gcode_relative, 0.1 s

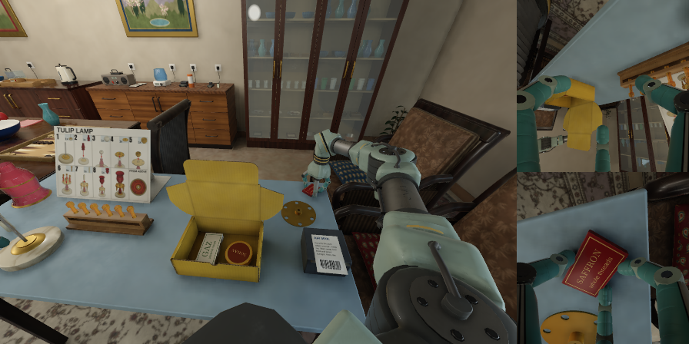R 465 -646 14, 0 0 -100, -100 -8 0, 48, tips 0 -45 147, 22 15 145, -21 15 145. L 599 262 190, 4 -64 -77, 84 43 -32, 85, tips 0 51 147, 43 -25 147, -43 -25 146. Base. Head -37 34. Camera 96 -54 562, 66 -50 -57, -60 -80 0

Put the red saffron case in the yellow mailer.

T1 G91 G1 X-0.2 Y0.0 Z5.7 A0.0 B0.0 C0.0 S33.0
T2 G91 G1 X0.0 Y0.0 Z0.0 A0.0 B0.0 C0.0 S85.1
